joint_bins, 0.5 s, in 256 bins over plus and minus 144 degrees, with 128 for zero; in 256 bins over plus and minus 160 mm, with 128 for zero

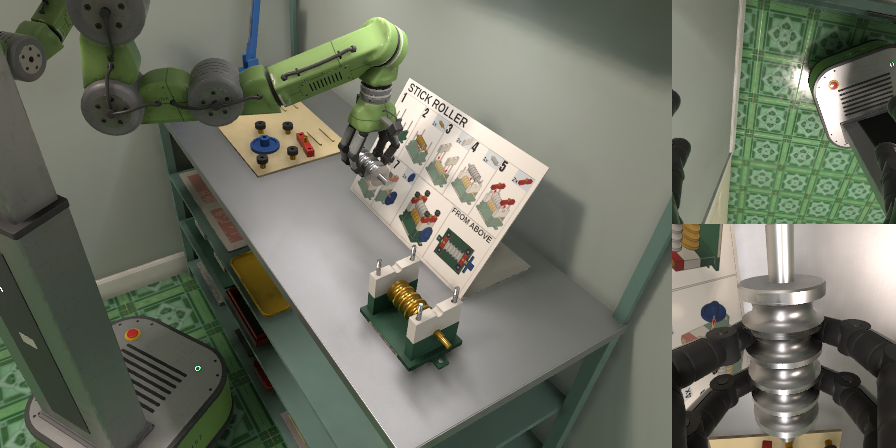R joints 52 -10 88 32 118 149 -82, 347 -535 177, -4 4 -100, -86 52 5, 28, tips 18 -22 145, 18 22 145, -18 22 145, -18 -22 145. L joints 10 -38 93 62 74 -163 131, 418 256 184, 0 0 -100, -38 -92 0, 126, tips 18 74 147, 18 -74 147, -18 -74 147, -18 74 147. Torso joints 737. Base. Camera -535 -936 809, 68 36 -63, 48 -88 2

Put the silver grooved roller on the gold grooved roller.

141 136 124 125 130 125 117 27 128 128 128 128 128 128 128 128 128 128 128 128 128 128 128 128 128 128 128 255 128 128 128 128 128 128 128 128 128 128 128 128 127 128 128 128
